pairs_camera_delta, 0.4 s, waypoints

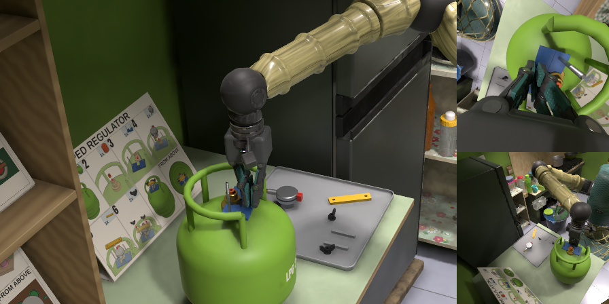R 48 83 1520, 8 85 53, -95 -8 29, 6. Camera 1167, -7 -85 -53

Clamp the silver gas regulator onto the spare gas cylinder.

position x=-8 y=-1 z=+2 rotation rx=+0.1 ry=+0.0 rz=+0.1 grip=-6
